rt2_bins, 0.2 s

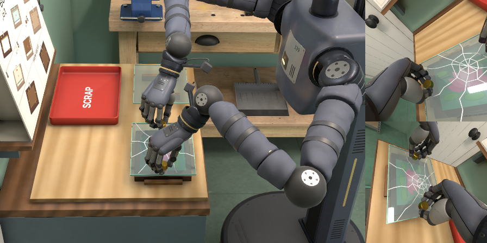R 505 55 69, -1 -1 -100, 68 74 -1, 15, tips 16 32 124, 22 63 125, 4 62 125, -13 59 121, -28 61 109. L 531 230 68, -1 0 -100, -100 -6 1, 15, tips 14 -33 123, 21 -64 125, 4 -62 124, -13 -60 121, -28 -62 110. Base. Camera 754 1415 1092, -18 -79 -59, -98 20 3

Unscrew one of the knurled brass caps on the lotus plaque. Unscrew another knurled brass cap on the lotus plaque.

0 128 128 128 128 127 173 253 127 120 132 128 133 130 128 130 129 128 128 128 128 128 128 128 128 128 127 127 173 254 127 135 131 128 124 129 128 126 128 128 128 128 128 128 128 128 128 128
